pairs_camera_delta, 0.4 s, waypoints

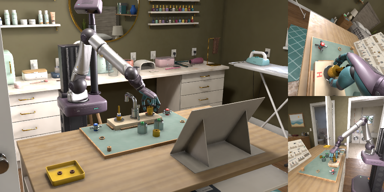R 35 75 1827, -2 96 27, 99 5 -10, 47, tips 15 16 124, 24 78 126, 7 78 125, -10 40 66, -21 39 60. Base. Camera 674, 1 -96 -28

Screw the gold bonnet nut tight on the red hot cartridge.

position x=+2 y=-2 z=+0 rotation rx=+1.1 ry=-54.4 rz=-16.8 grip=-1 thumb thumb_x=+0 thumb_y=+0 thumb_z=+0 index index_x=+0 index_y=+0 index_z=+0 middle middle_x=+0 middle_y=+0 middle_z=+0 ring ring_x=+0 ring_y=+0 ring_z=+0 little little_x=+0 little_y=+0 little_z=+0 | base forward=+0 left=+0 turn_left=+0.0
